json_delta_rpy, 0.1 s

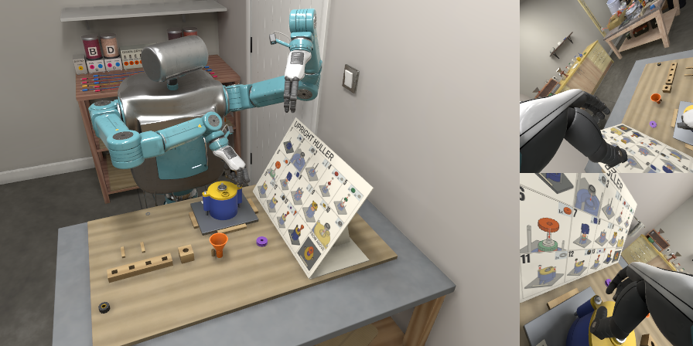R 424 126 131, 5 3 -100, 93 35 5, 17, tips 17 24 106, 18 67 108, 6 44 74. L 521 262 449, 0 0 -100, -86 50 0, 68, tips 15 -5 124, 23 -88 126, 7 -88 125. Base. Camera 1429 -210 881, -77 32 -55, 38 93 1

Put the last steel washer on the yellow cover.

{"right": {"position": {"x": -10.1, "y": -12.6, "z": 8.5}, "rotation": {"roll": 0.0, "pitch": 0.0, "yaw": 4.4}, "grip": 0.14}}
